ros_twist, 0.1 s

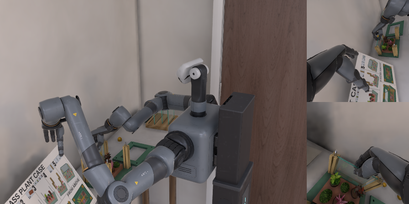R 521 104 135, 6 21 -98, 99 10 9, 0, tips 17 40 123, 24 55 124, 6 54 125, -14 42 56. L 449 399 333, 1 -1 -100, -76 64 -1, 96, tips 17 13 122, 29 -106 123, 6 -107 125, -18 -107 121. Camera -451 1290 1015, 44 -81 -39, -88 -47 -3

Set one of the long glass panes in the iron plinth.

right_twist: {linear: {x: 0.000, y: 0.001, z: -0.010}, angular: {x: 0.00, y: 0.00, z: 0.00}}
right_gripper: {position: 0.000}
right_thumb: {thumb_x: 0.000, thumb_y: 0.000, thumb_z: 0.000}
right_index: {index_x: 0.000, index_y: 0.000, index_z: 0.000}
right_middle: {middle_x: 0.000, middle_y: 0.000, middle_z: 0.000}
right_ring: {ring_x: 0.000, ring_y: 0.000, ring_z: 0.000}
left_twist: {linear: {x: 0.000, y: 0.000, z: 0.000}, angular: {x: 0.00, y: 0.00, z: 0.00}}
left_gripper: {position: 0.096}
left_thumb: {thumb_x: 0.000, thumb_y: 0.000, thumb_z: 0.000}
left_index: {index_x: 0.000, index_y: 0.000, index_z: 0.000}
left_middle: {middle_x: 0.000, middle_y: 0.000, middle_z: 0.000}
left_ring: {ring_x: 0.000, ring_y: 0.000, ring_z: 0.000}
